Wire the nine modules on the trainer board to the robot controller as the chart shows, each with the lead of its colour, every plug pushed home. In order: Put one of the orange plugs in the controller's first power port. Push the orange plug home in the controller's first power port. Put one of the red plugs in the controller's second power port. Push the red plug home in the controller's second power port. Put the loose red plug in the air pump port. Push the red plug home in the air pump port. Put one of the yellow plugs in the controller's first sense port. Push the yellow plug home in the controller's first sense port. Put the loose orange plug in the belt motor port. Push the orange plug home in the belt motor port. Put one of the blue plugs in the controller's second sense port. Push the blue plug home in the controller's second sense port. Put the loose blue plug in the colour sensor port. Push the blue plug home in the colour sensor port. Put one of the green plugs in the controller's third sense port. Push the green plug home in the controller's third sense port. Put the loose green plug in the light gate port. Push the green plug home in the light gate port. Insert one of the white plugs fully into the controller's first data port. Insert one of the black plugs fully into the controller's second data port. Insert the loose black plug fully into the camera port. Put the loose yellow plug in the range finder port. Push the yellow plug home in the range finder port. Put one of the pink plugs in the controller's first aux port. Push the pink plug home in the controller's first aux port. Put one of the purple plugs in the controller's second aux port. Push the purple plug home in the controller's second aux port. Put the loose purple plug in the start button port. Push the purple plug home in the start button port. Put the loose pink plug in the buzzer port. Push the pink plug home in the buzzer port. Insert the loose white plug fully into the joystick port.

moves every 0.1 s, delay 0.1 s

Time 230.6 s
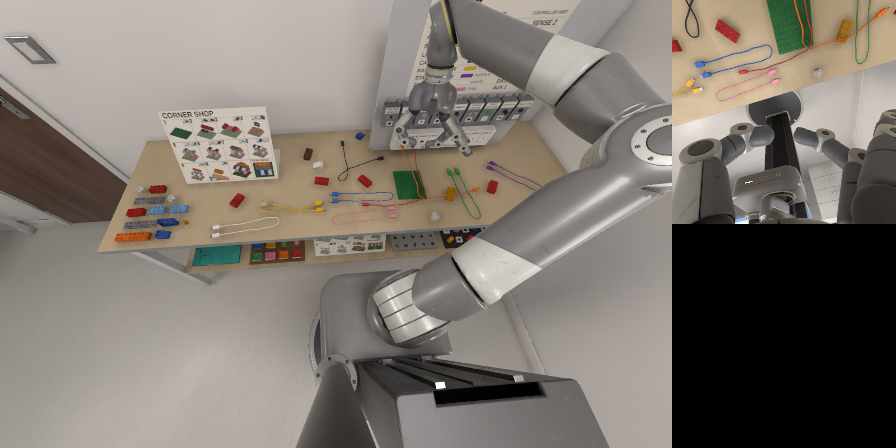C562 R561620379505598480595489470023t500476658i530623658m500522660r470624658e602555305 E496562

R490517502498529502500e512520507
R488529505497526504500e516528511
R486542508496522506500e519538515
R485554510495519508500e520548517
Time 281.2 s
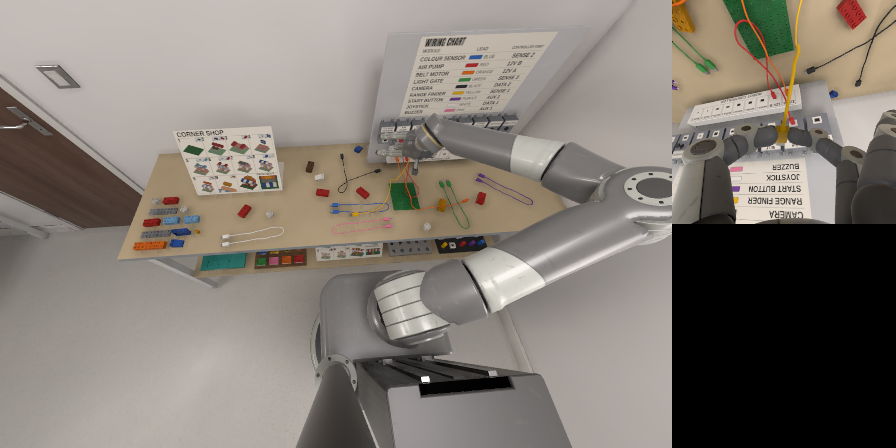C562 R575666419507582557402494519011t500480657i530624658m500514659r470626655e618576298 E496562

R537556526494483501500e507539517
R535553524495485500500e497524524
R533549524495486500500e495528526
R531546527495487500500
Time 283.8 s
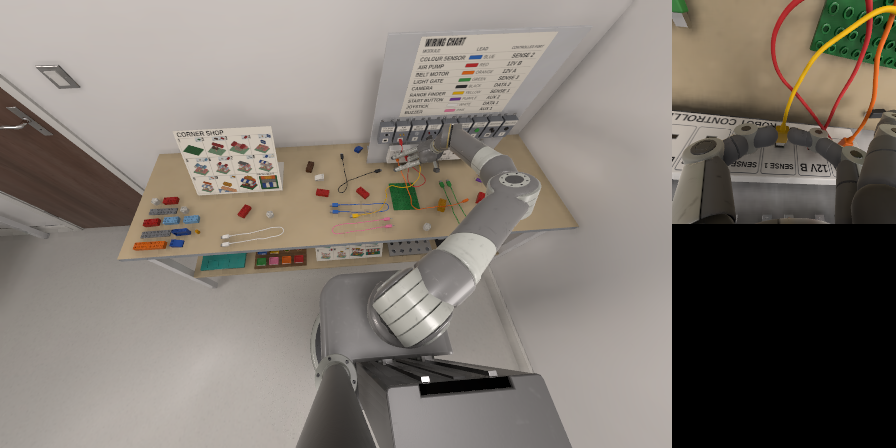C562 R601712453490591541402498480011t500480657i530624658m500514659r470626655e608616332 E496562

hold
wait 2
R501499500
hold
R501499501
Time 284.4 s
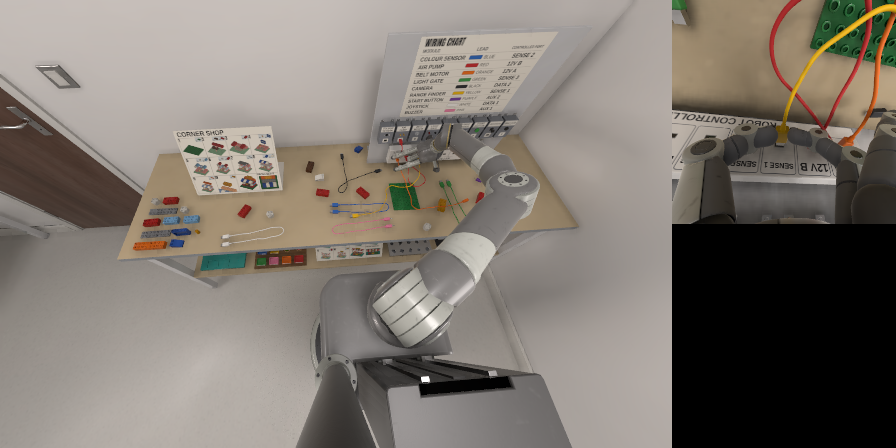C562 R601712453490591541402498480011t500480657i530624657m500514659r470626655e608616332 E496562

R501500502
R499500502
R498500502
R500500501
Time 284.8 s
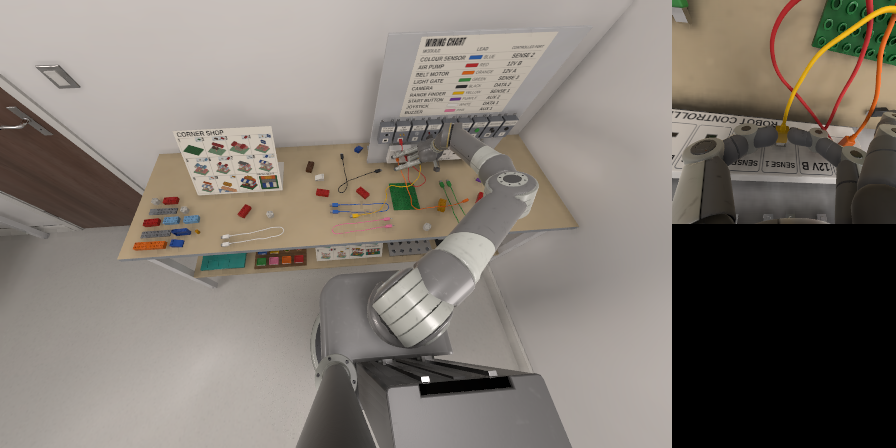C562 R601712454490591541402498480011t500480657i530624657m500514659r470626655e607617332 E496562

R500500501
R500500503500500498500
R499501504500500497500
R499501504500500497500e498501503
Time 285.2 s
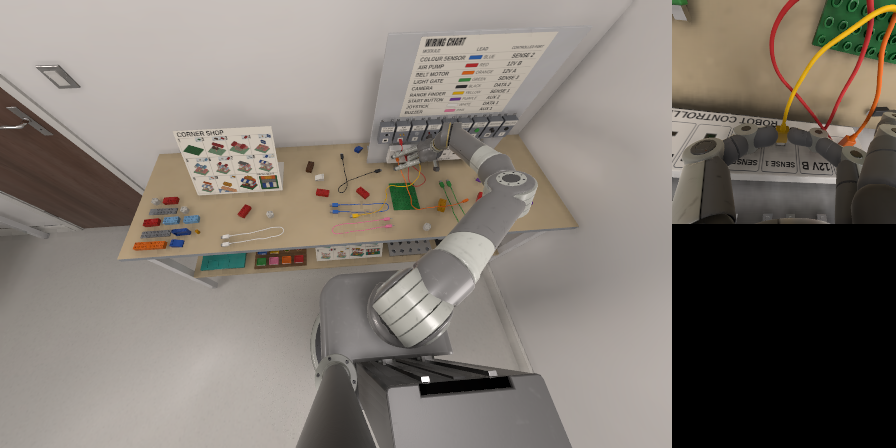C562 R601712455491591541402499480011t500480657i530624657m500514659r470626655e607616333 E496562

R499501503500500499500
R500501503499500504500
R500501503499500507500
R499501504500500503500
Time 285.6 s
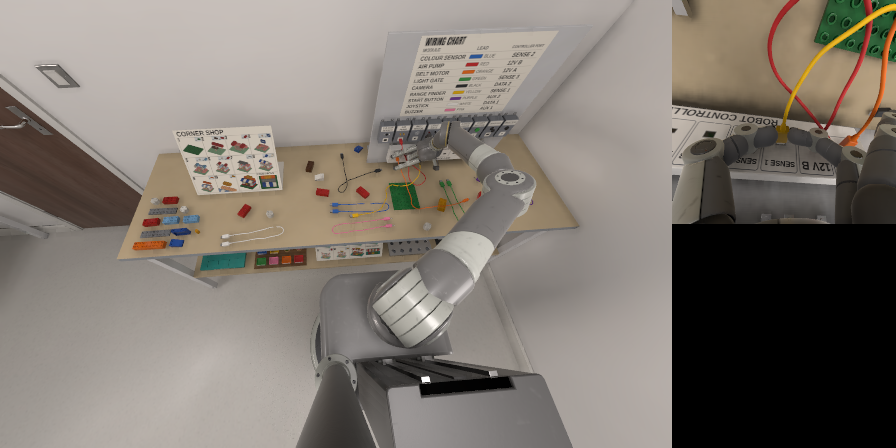C562 R601711455490591541402499480011t500480657i530624657m500514659r470626655e606617334 E496562

R499500504500501498500
R498500504
R498501503500500499500
R499501503
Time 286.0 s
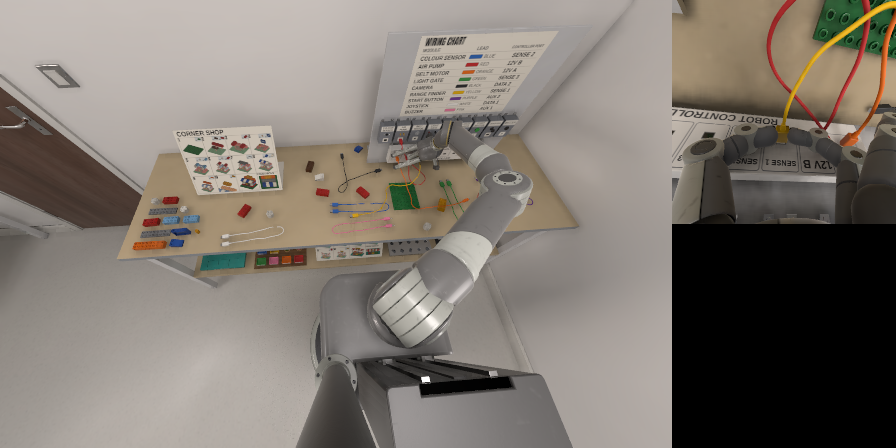C562 R601711456490591541402497480011t500480657i530624657m500514659r470626655e606618334 E496562

hold
hold
R499500502t500497501i500501499m500507501r500498502
R500500501t500494501m500510501
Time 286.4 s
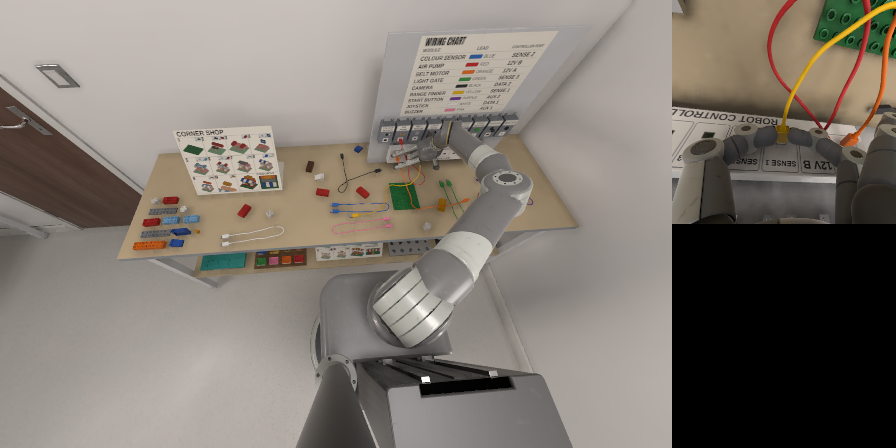C562 R601711456490591541402498480011t500480657i530624657m500514659r470626655e606618334 E496562

Rt500494501m500510501r500498503
R499500499t500496501m500508501r500498502
R499500497504501503500t500499500
R501501495510503506500
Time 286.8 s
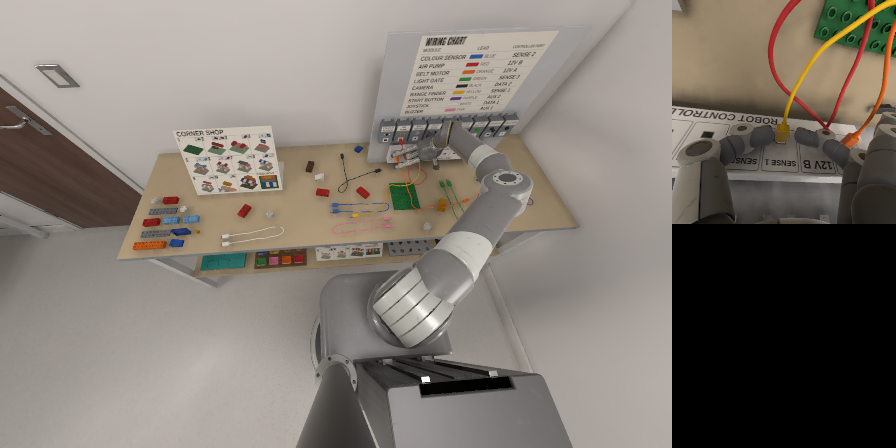C562 R601711456489591541402498480026t500475658i530624658m500524660r470625657e606618334 E496562

R502503491517505511500t500501500m500501500r500502498
R501504488522507515500m500497500r500504496e535535446
R500504488522508514500m500496500e528541446
R499504491519506510500r500505496
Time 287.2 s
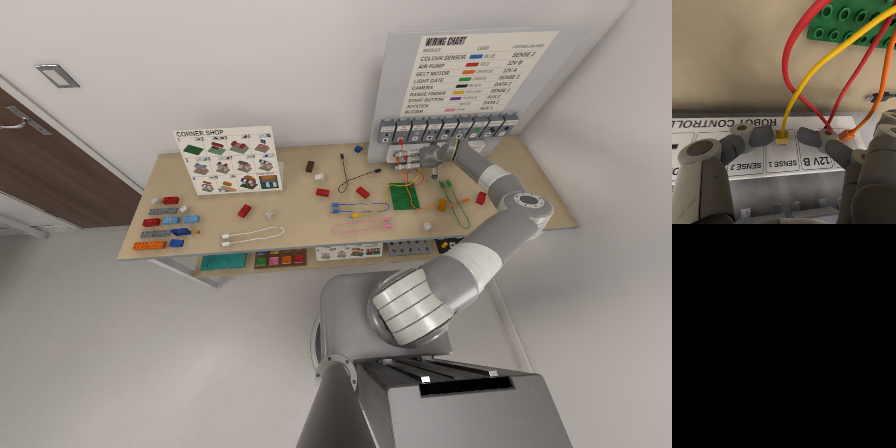C562 R601713453481577561402487486027t500475658i530624658m500526660r470621660e618626318 E496562

R498503496511503506500
Rr500503497
R500500500
hold
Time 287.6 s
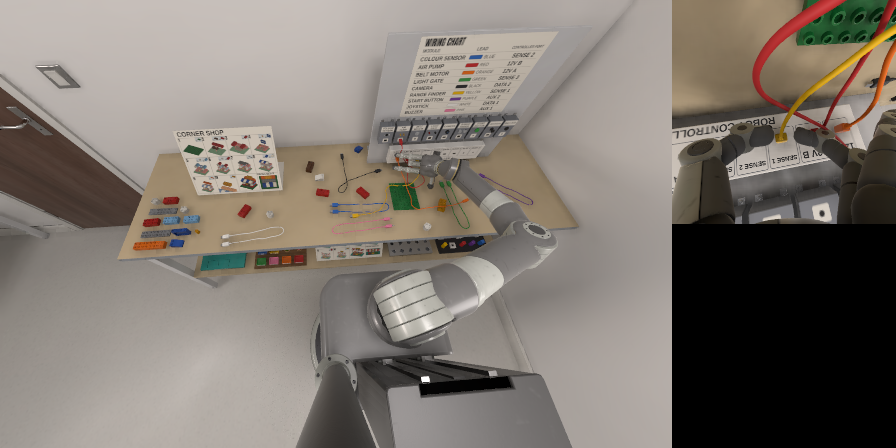C562 R601714451478564574403479489023t500476658i530624658m500522660r470625657e622636307 E496562

hold
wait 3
Rt500505500i500501499m500495500
hold
Rm500495500
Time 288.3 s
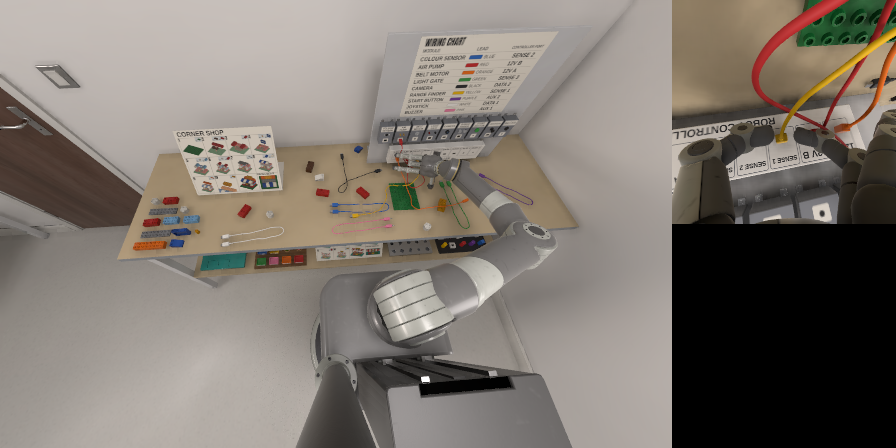C562 R601714451478563574403479489021t500477658i530623658m500521660r470625657e622636307 E496562

Rt500503500m500495500
Rt500503500
Rt500500499m500499500
Rt500503498i500501499m500494497r500498502
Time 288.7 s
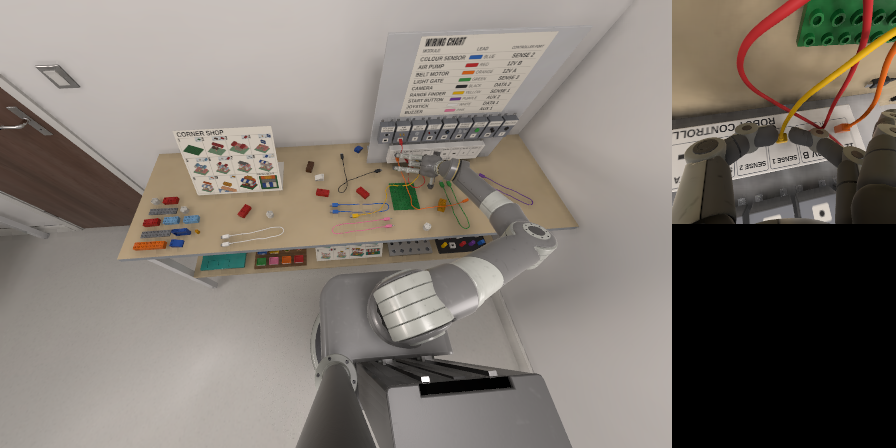C562 R601714451478563574403479489011t500481658i530623659m500515660r470625657e622636307 E496562

Rt500502500i500502498m500499500r500500501
R500500501t500502499i500501499m500495498r500498502
R499500503t500501501i500504497m500502501r500500499
R499500506
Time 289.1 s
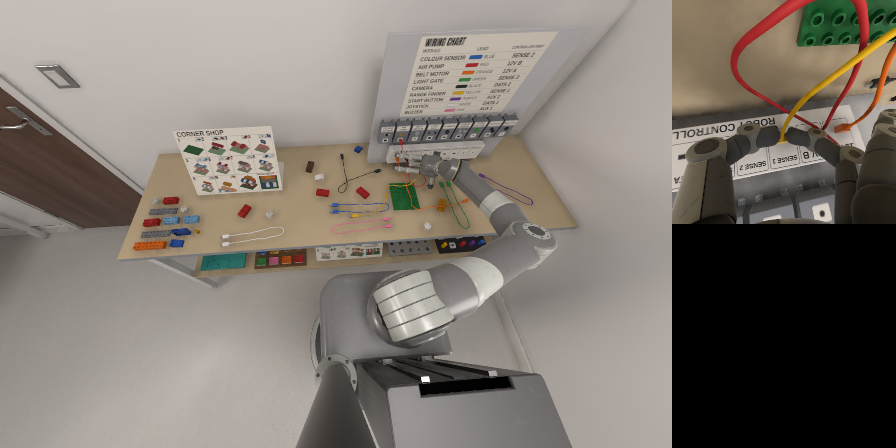C562 R601714451478563574403479489006t500483657i530622660m500512659r470624658e622636307 E496562

R499500507i500502498r500503497
R499499507i500501499r500503497
R498498509r500503497
R498499511r500503497
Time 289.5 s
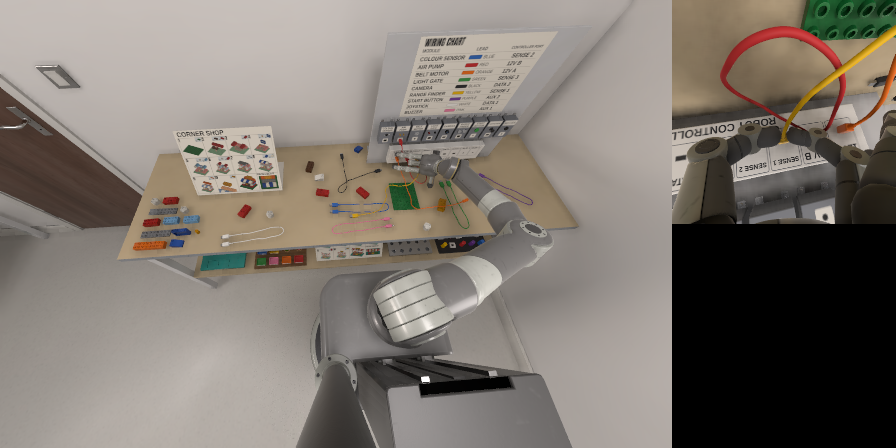C562 R601714453478564574403479489006t500484657i530625657m500514660r470621661e621637309 E496562

R498499513t500499502r500503497
R498499511
R498499511501500500500t500497503r500506495
R498498508t500499501i500497502m500497499r500504496
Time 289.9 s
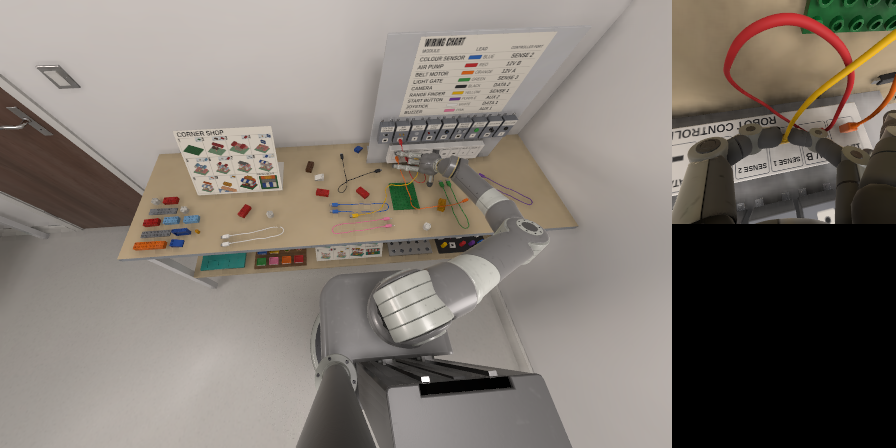C562 R601714455478564574403479489005t500486655i530625657m500514659r470619662e620637311 E496562

R498498503t500502501i500493506m500493498r500500499
R498498501t500504499i500492506m500489495r500495504
R498498501i500492506r500494505
Rt500503500i500492506m500493497r500495504
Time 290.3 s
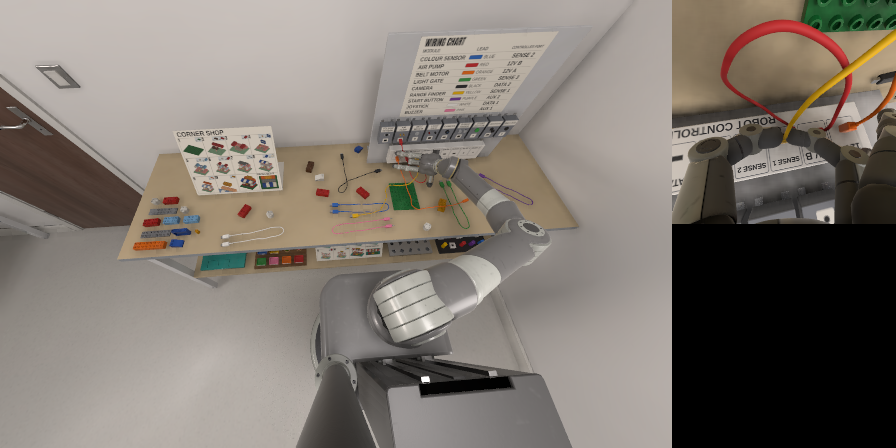C562 R601714454478563575403479489001t500486655i530619662m500511658r470616665e620637310 E496562

Rt500502501i500492505m500496499r500496503
Rt500501501i500492505m500497499r500496502
Ri500492505m500498499r500499501
Rt500500501m500499499r500502498
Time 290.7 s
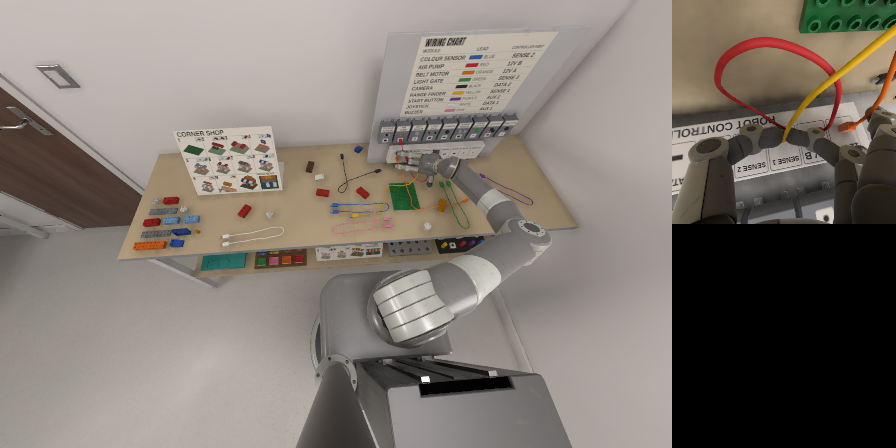C562 R601714454478563574403479489001t500486656i530609668m500511659r470609669e620637310 E496562

Ri500499501m500499500r500502499
Rt500499502i500504498r500503498
Ri500506497m500499500r500502498
R499497500t500496502i500507495m500503500r500505496
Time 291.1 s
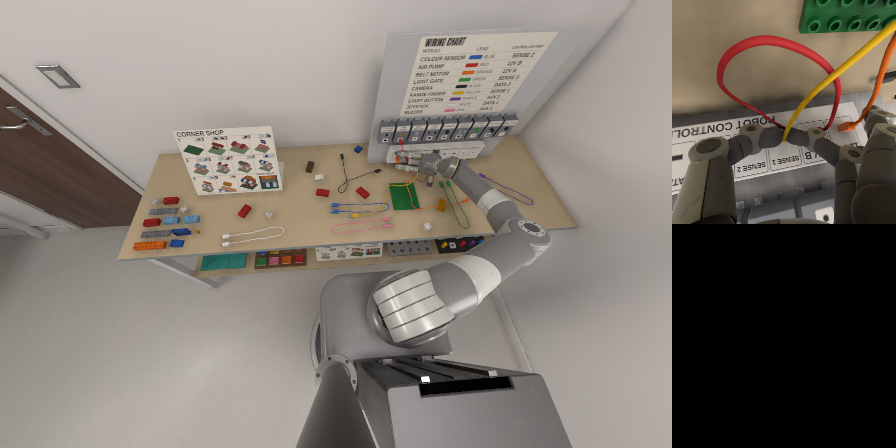C562 R601714454478563574403479489002t500486656i530609669m500512659r470612667e620637310 E496562

R500495497t500491502i500511492m500508500
R501489488t500488503i500513490m500512501r500515488
R502482478t500491501i500510492
R503473467r500509492e517473470
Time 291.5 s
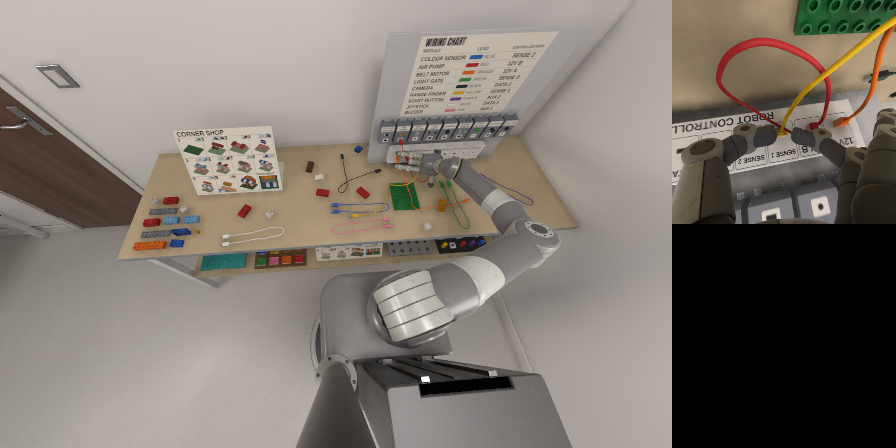C562 R601710450478563575403479489020t500477658i530622659m500521660r470619662e622634307 E496562

R503467460r500504496e518470461
R503462454e517466454
R504461452t500499500r500501499e514466452
R507464453498502500500e509465454
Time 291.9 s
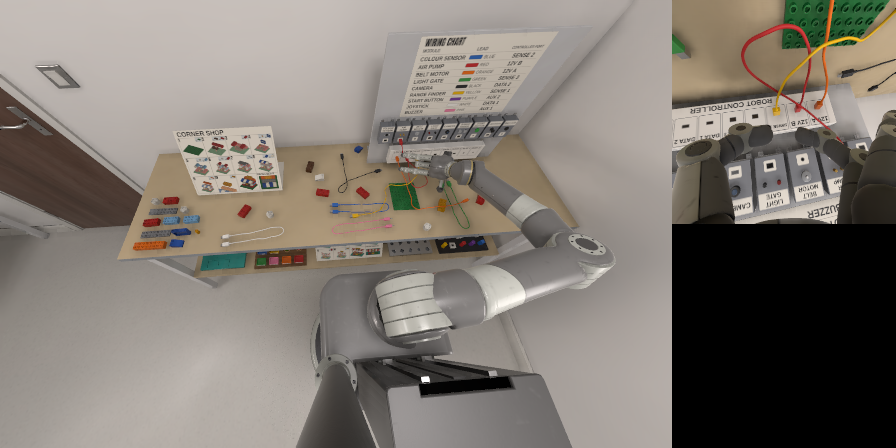C562 R603695432479563575403479489027t500474658i530625657m500524660r470625657e630620291 E496562

R511470456497505499500e504463460
R519481463494510498500e501469468
R527491470492515498500
R537501476489521498500
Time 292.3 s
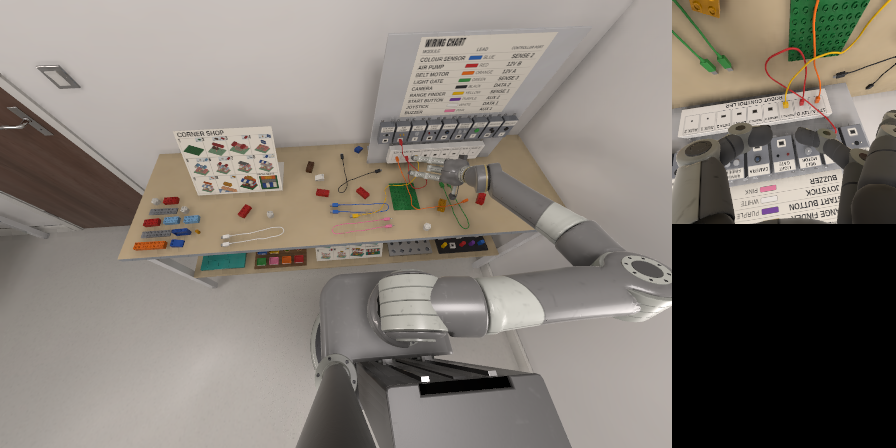C562 R610685414489568573402482502027t500474658i530625657m500524660r470625657e632605274 E496562

R546509478486527499500e496480504
R550513480485530500500e495483514
R551514481484531501500e494483522
R547516484485529501500e495490527
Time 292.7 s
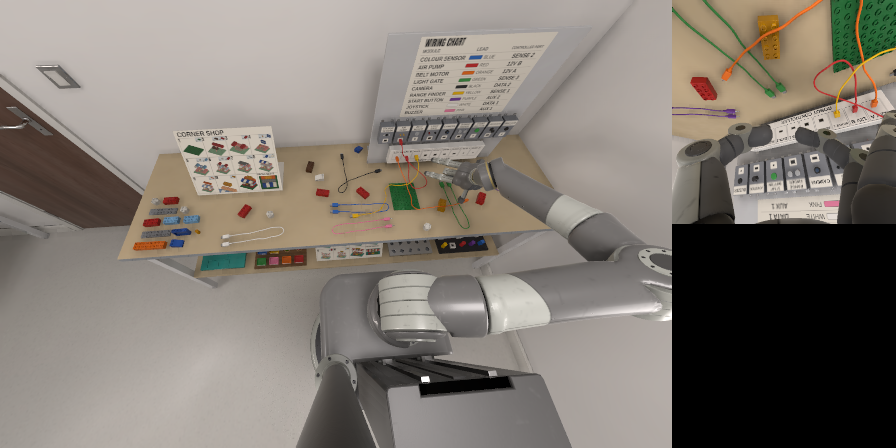C562 R631689404516581557411486544027t500474658i530625657m500524660r470625657e631595274 E496562

R541520488488525502500
R533523493491518502500
R523523498494511502500
R513520501497506501500
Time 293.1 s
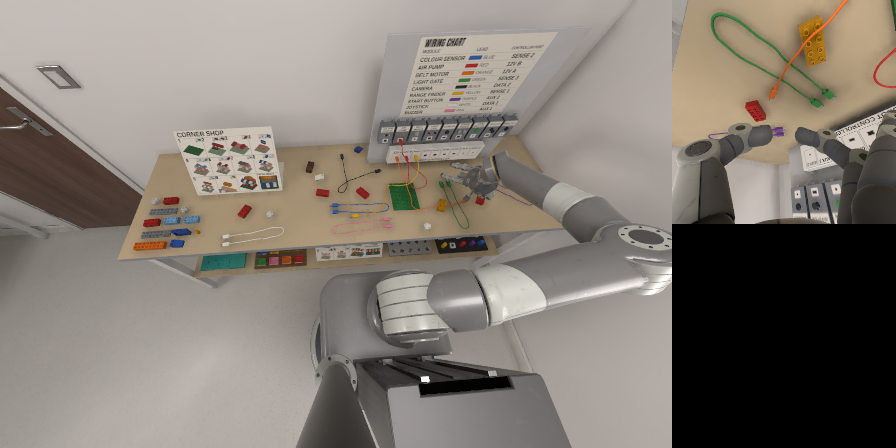C562 R648698399528589536430493571027t500474658i530625657m500524660r470625657e629595284 E496562

R506514502
R503507501
R500503501
hold
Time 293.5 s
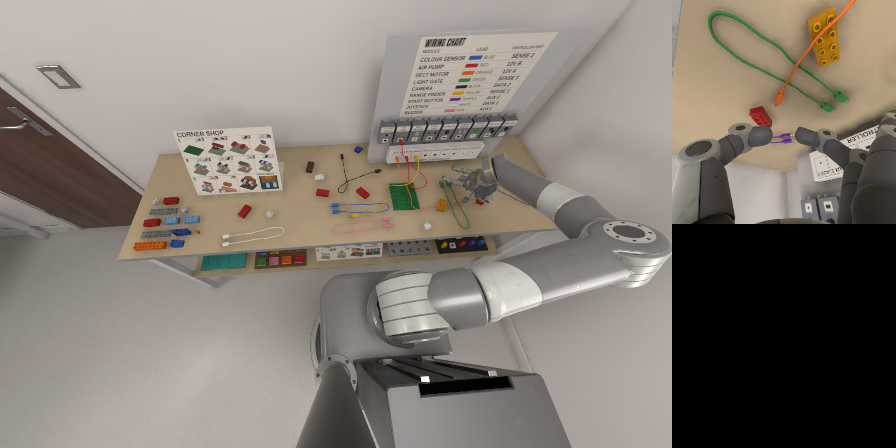C562 R650704400528590534433493574027t500474658i530625657m500524660r470625657e629598288 E496562

hold
R501504501t500502500m500498500
R502511501t500502499i500499501m500496498r500499501e501509502
R503521503t500501500i500500499m500499500r500500501e501516505
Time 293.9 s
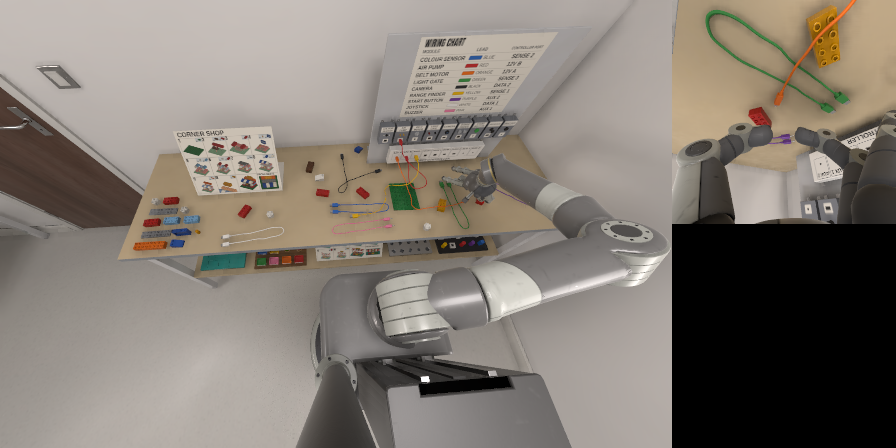C562 R651705400528590534433493574025t500474658i530625657m500523660r470625657e629599288 E496562

R505528504t500501500e501521508
R506534505e501527509
R506537506i500505496e499527512
R506534506i500505496r500501499e498524512
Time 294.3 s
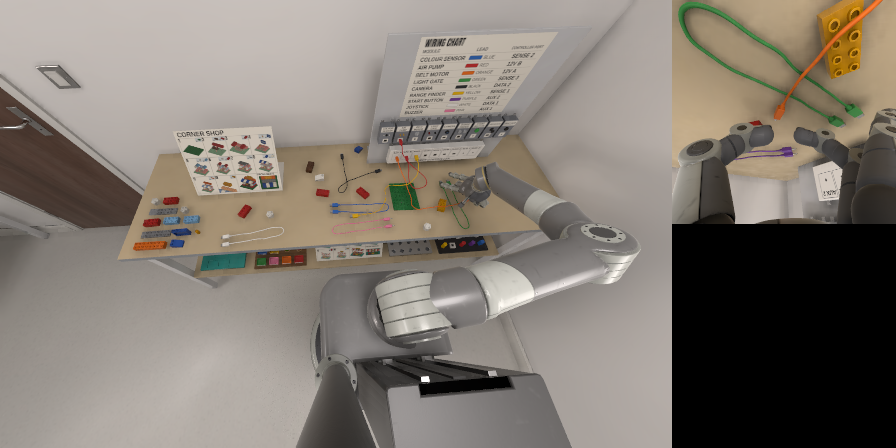C562 R653718402528590533433493574024t500475658i530620661m500522660r470624658e630608291 E496562

R506526506e499521509
R505517504i500502498
R504512502
R502505502
